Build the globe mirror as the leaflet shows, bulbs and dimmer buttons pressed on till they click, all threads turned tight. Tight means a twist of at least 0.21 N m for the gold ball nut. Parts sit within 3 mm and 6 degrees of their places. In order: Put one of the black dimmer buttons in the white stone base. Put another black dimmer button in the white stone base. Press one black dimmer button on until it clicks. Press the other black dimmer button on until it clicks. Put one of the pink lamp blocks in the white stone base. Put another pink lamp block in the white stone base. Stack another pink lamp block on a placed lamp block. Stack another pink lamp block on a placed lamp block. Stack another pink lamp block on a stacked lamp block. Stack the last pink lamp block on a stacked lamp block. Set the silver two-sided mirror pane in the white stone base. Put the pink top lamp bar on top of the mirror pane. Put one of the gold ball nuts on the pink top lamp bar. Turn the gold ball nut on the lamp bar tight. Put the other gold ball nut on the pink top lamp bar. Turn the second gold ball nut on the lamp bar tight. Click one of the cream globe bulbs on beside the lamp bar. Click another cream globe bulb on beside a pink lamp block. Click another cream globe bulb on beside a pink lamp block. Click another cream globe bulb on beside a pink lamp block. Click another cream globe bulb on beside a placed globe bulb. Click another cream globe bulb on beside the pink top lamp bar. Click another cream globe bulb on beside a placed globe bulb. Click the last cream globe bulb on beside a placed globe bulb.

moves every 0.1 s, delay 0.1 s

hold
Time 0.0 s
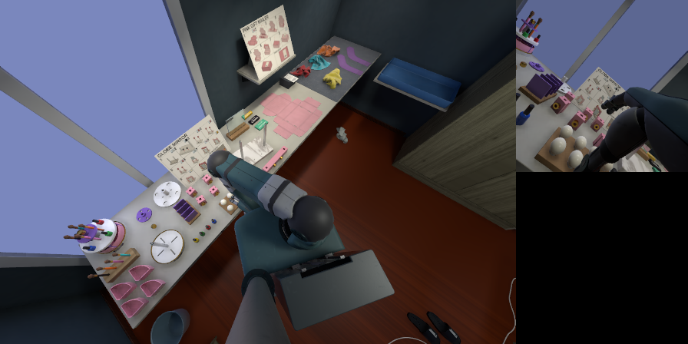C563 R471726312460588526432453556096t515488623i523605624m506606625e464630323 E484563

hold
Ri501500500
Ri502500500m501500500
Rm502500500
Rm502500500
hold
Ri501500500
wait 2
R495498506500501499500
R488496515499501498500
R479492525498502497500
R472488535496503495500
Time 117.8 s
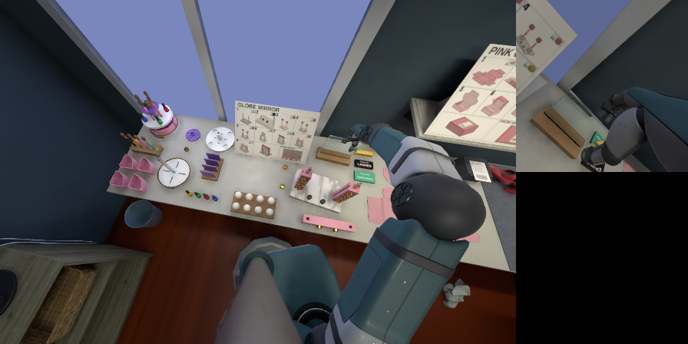C567 R604666362511599496525501597056t515511625i524582625m506583625e565571266 E580567

R510517528
R505520510
R502513501
hold
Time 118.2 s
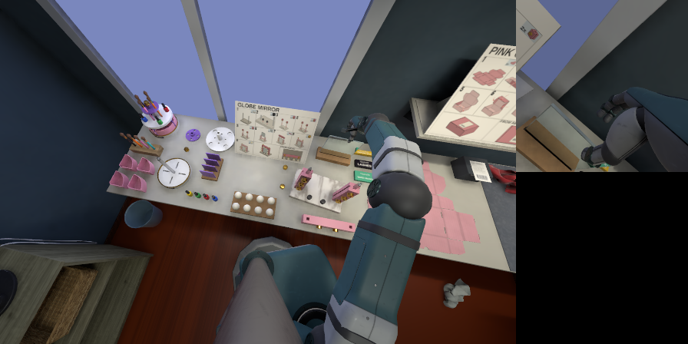C567 R607673372511599497525500597056t515511625i524582625m506583625e566583271 E580567

hold
hold
R498509497t500505500i500494501m500495501
R497519495t500511500i500488501m500488501
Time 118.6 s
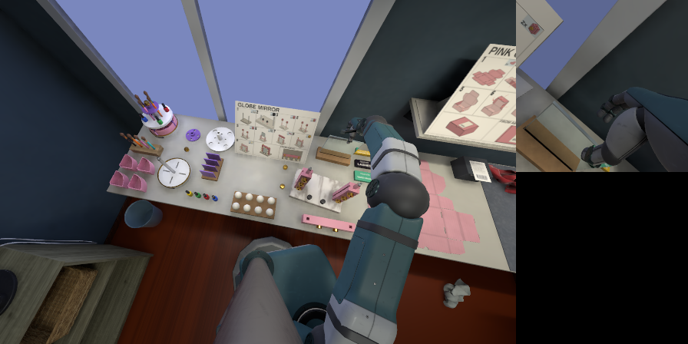C567 R607674372511599497525500597056t515511625i524582625m506583625e566583271 E580567

R498528496t500511500i500488500m500488500
R500533498500501501500t500503499i499498499m500498499
R501538499t500507499i499497499m500497499
R502537499500500500500t500499500m500499500
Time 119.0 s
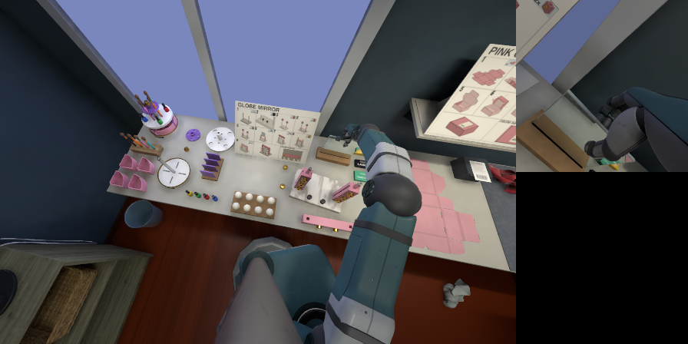C567 R606685371510599497526500597035t515521624i524571625m506572625e567589272 E580567

R501530499t500503500i500495500m500496500
R501521500t501507499i500495499m500495499
R500511500t500501500i500501500m500499500
Rt500505499i500499500m500498500
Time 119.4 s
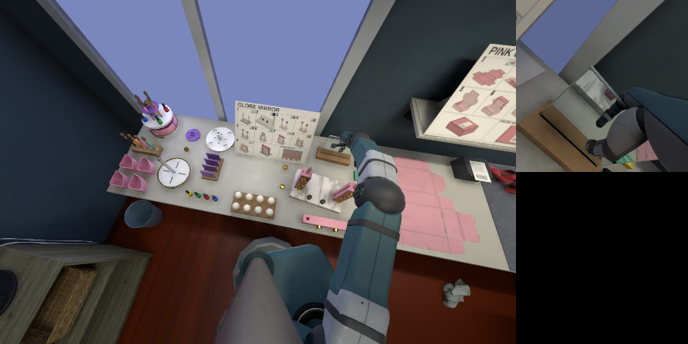C567 R607699370510599497526500597025t516527624i523566625m506568624e568600274 E580567

Rt499497501i500502501m500502501
hold
Rt500502500i500496500m500496500
Rt500505500m500495500
Ri500495500m500495500
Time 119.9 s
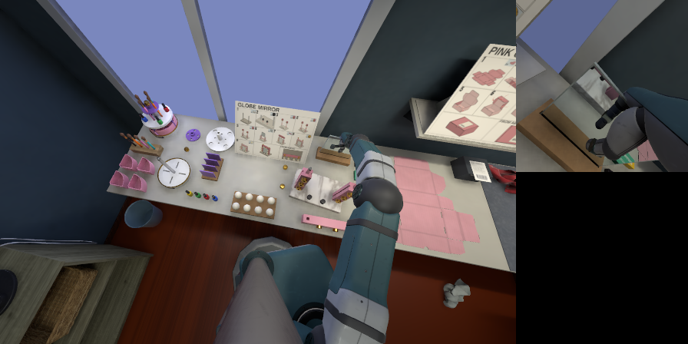C567 R607699370510599497526500597027t515525624i523567625m506568625e568600274 E580567

Rt500504500i500496500m500495500
Rt500504500i500496500m500495500
Ri500495500m500495500
Rt500504500i500495500m500495500
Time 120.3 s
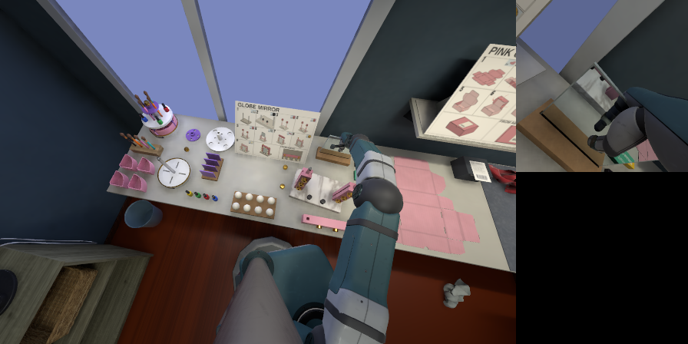C567 R607699370510599497526500597015t515531624i523561625m506561625e568600274 E580567

Rt500504500i500495500m500495500
Rt500504500i500495500m500495500
Rt500504500i500495500m500495500
Rt500504500i500495500m500495500
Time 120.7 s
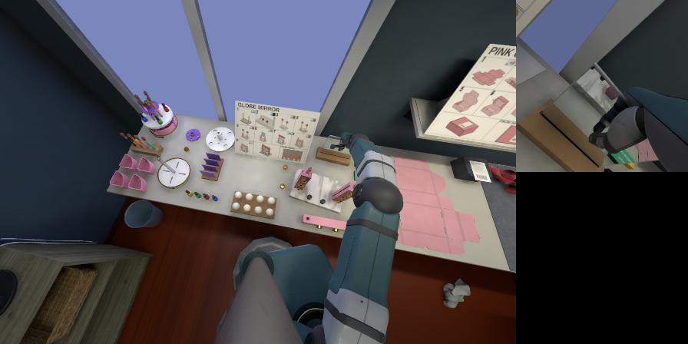C567 R607699370510599497526500597004t516536624i524555626m506555626e568600274 E580567

Rt500504499i500499499m500499499
Rt501508497i499498498m500498497
Rt501512495i499496497m500496496
R501498500
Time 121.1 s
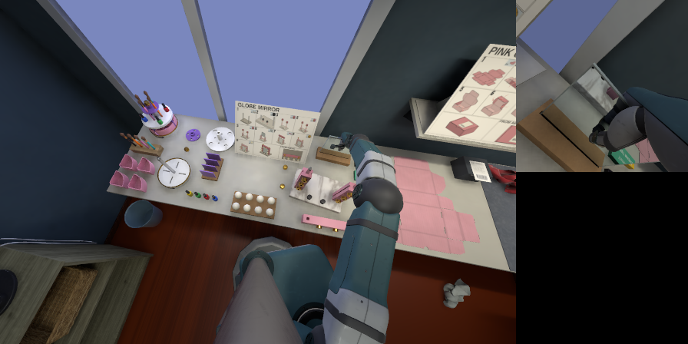C567 R607699370510599497526500597001t516538624i524554625m507554625e568600274 E580567

R501489500i499494498m499494498
R500478500
R501472499t501510497
R503470495500501500500
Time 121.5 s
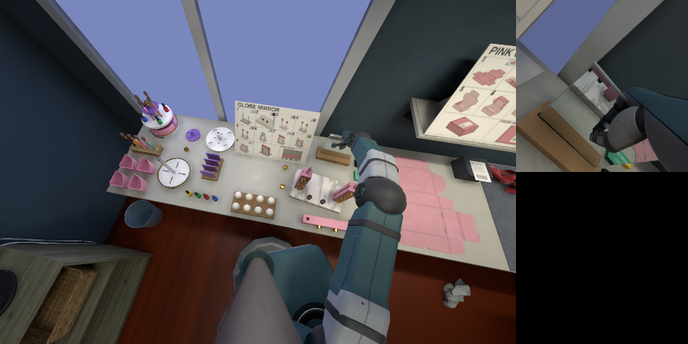C567 R607693370510599497526500597001t516538624i524553625m506553625e568594273 E580567

R508475484501504501500
R513482472501507502500
R518487461501510503500
R522491453501511504500
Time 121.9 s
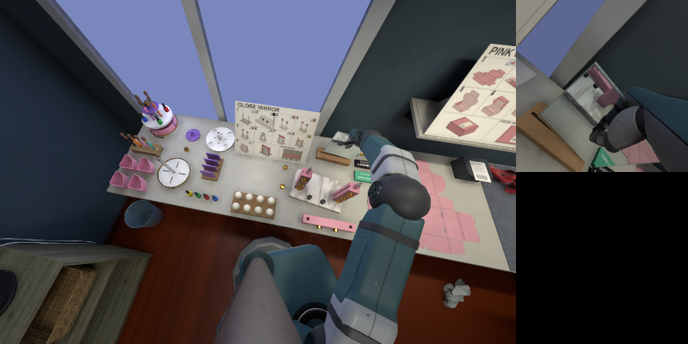C567 R610685364509600498531499595001t516538624i524553625m506553625e569584270 E580567

R523493450501512504500
R524493450501513503500
R524494451502513503500
R524495450501513503500
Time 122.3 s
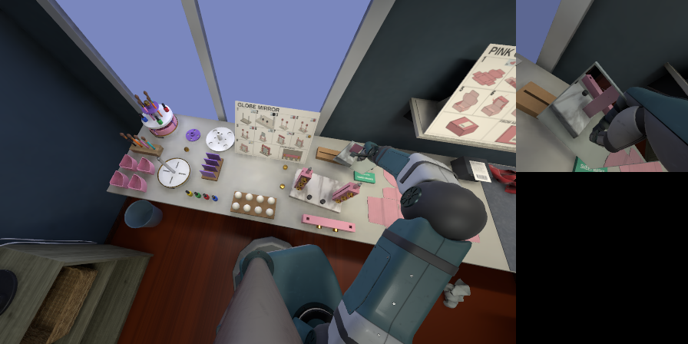C567 R621682341503600500550499587001t516538624i524553625m506553625e575567258 E580567

R524498450501513503500
R524502450502514503500
R523509451502514503500
R523516454501513503500
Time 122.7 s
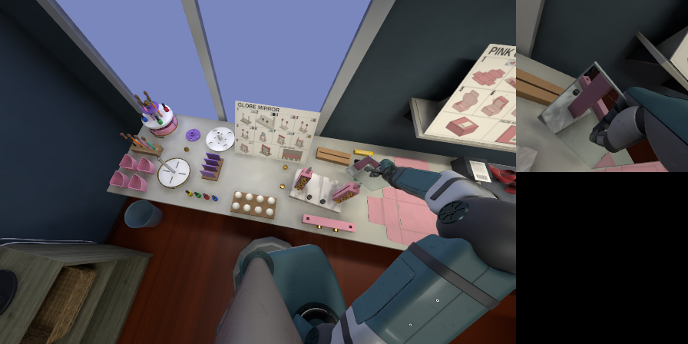C567 R630682322499600502565499576001t516538624i524553625m506553625e579562252 E580567

R520522459501511502500
R516525466501509501500
R510524480501506501500
R504520491
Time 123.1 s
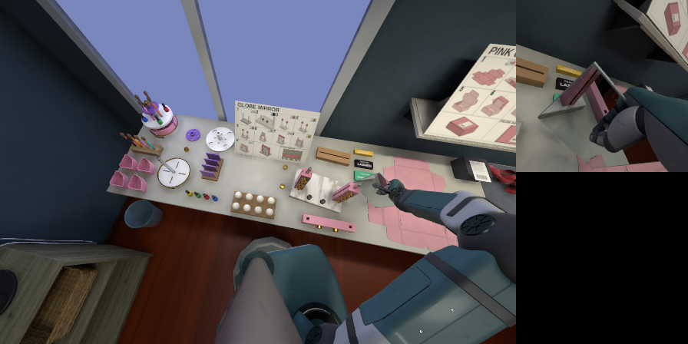C567 R638691305496600505577500564001t516538624i524553625m506553625e586565247 E580567

R501511497
hold
hold
hold
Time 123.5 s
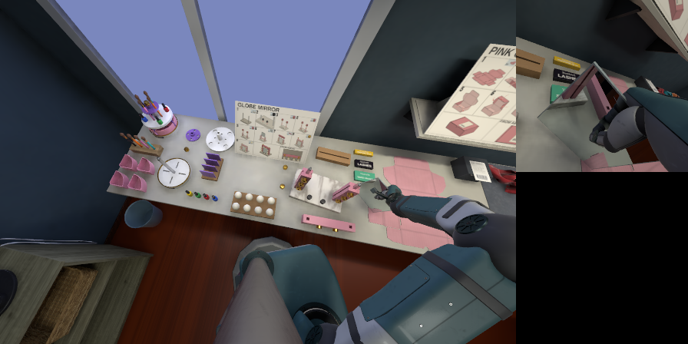C567 R639697303495600506578500562001t516538624i524553625m506553625e589568248 E580567

R500488501
R498475502500499500500
R493464506500497499500
R487459513499494499500
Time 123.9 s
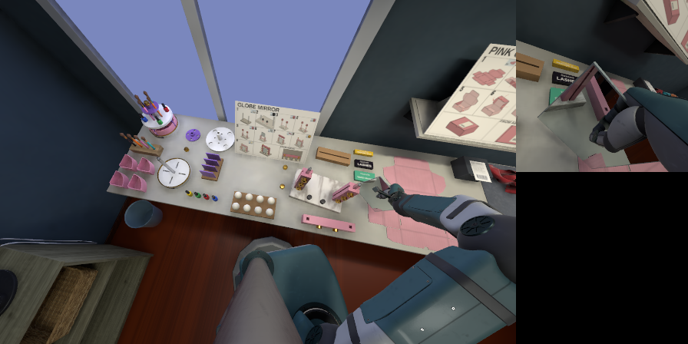C567 R638690303496600505578500563001t516537624i524553625m506553625e585562246 E580567

R481457521498491498500
R476458525498489497500
R473458525499489497500
R471458523499489497500
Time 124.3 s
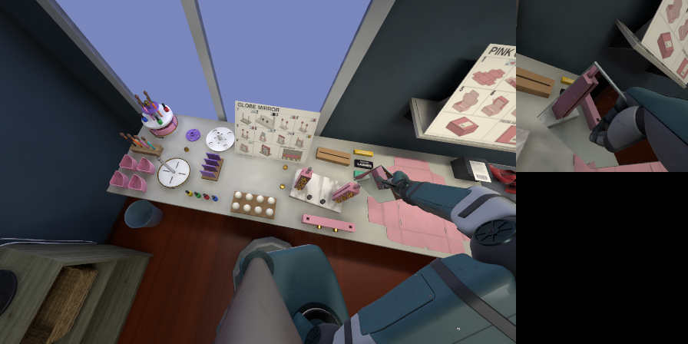C567 R631674311499600503570499572001t516538624i524553625m506553625e578553244 E580567

R467458518499489497500
R464459513499489497500
R461460508499489497500
R459461504499489498500
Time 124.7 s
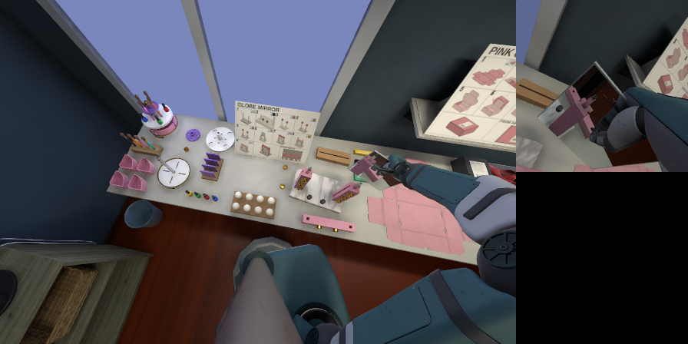C567 R618656318503600502556497582001t516538624i524553625m506553625e566543240 E580567

R458462499499490498500
R457464496499490498500
R457465495499489498500
R460467495499490498500
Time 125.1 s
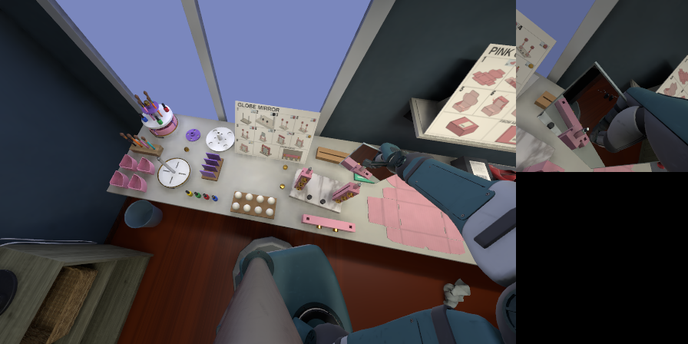C567 R598638318508600501541496591001t516538624i524553625m506553625e551531226 E580567

R468474496499492498500
R478483497499494499500
R489492499
R496497501
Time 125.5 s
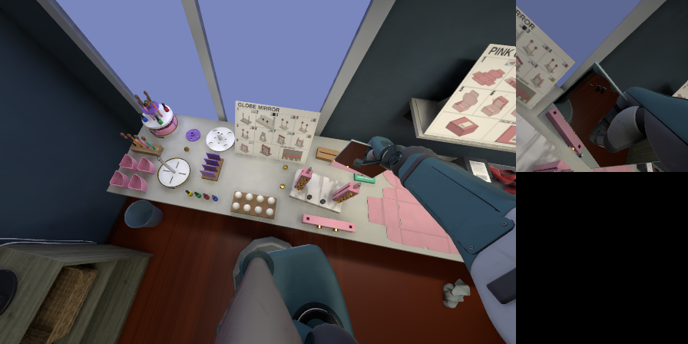C567 R587628316511599501530495595001t516538624i524553625m506553625e546528220 E580567

hold
hold
hold
hold
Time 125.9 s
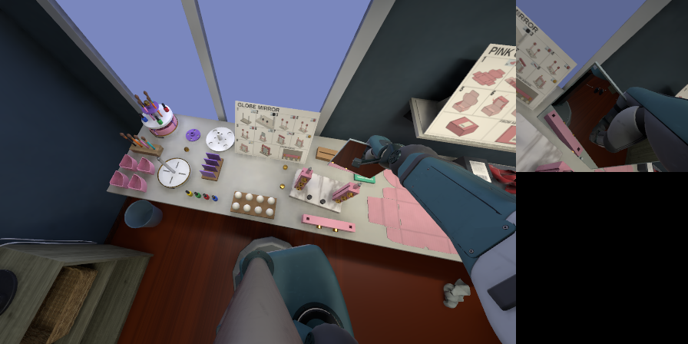C567 R586628316510599501530496595001t516538624i524553625m506553625e545528219 E580567

B496500500
B484500500
B470500500
B465500500
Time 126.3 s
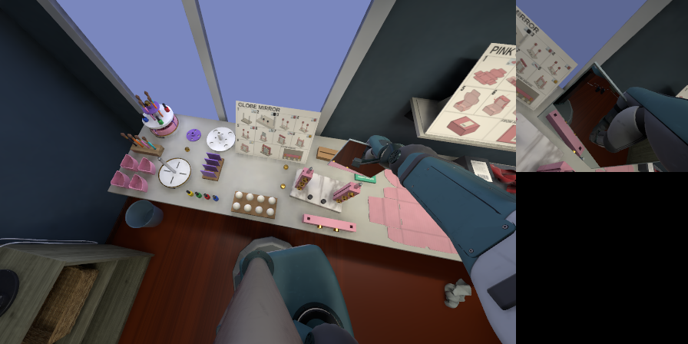C567 R585628316510600501530496595001t516538624i524553625m506553625e542528219 E580567

B473500500
B488500500
hold
hold
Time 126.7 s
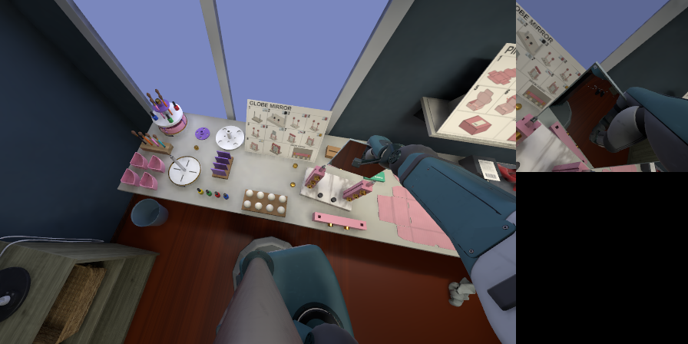C567 R587628316511599501530496595001t516538624i524553625m506553625e547528220 E580567

hold
hold
hold
hold
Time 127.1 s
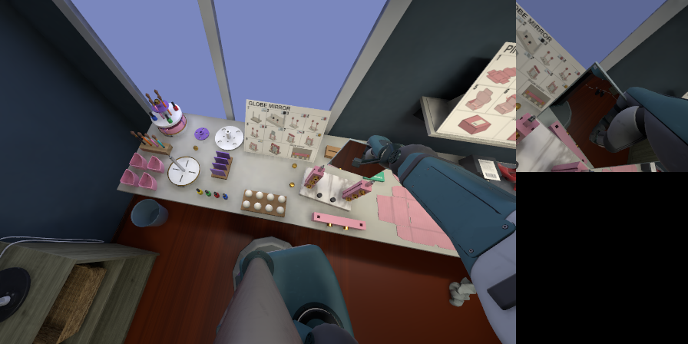C567 R586628316510599501530496595001t516538624i524553625m506553625e546528219 E580567

hold
hold
hold
R502507500t501513496i498493498m500494497
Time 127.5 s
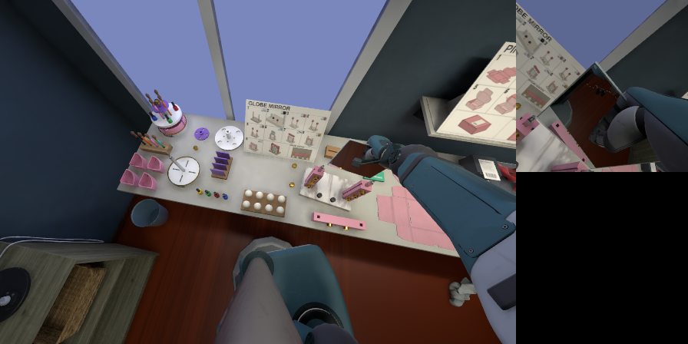C567 R586628316510599501530496595001t516538624i524553625m506553625e545528219 E580567

R504516500500500499500t502517494i497492497m500492496
R505522500i497491497
R506524500500500499500t502518493i498490496m499491496
R505523500m498492496
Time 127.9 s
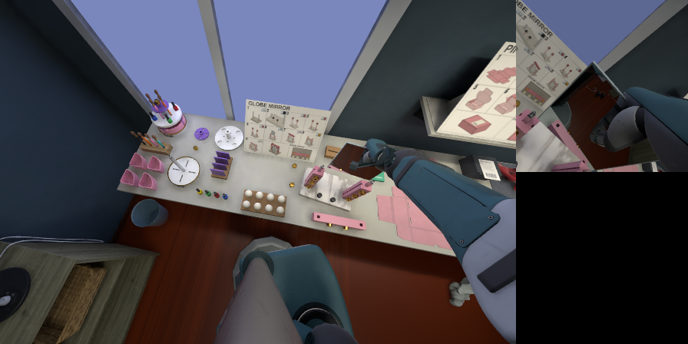C567 R587634316511599501530496595000t516538624i523553626m507553625e547529223 E580567

R503520500500499499500
R501517500
R500513499
R500507499
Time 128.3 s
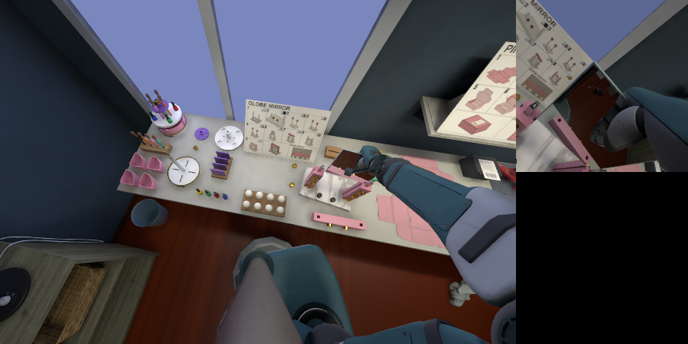C567 R589644316512599501529495596000t516538624i524553625m506553625e550532229 E580567

hold
hold
hold
R498500500502500500500
